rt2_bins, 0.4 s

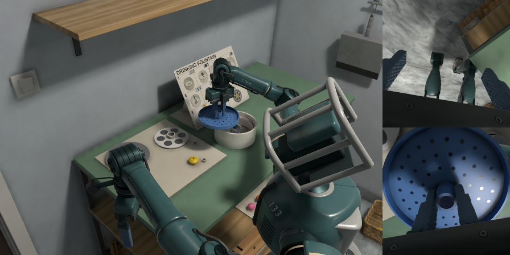R 313 -523 180, 0 1 -100, -78 -63 -1, 26. L 471 142 268, 0 0 -100, 0 -100 0, 110. Base. Camera 244 676 964, 12 -80 -58, -99 -15 0

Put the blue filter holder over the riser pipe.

0 88 80 136 129 128 96 218 128 128 128 128 128 128 0 128 128 128
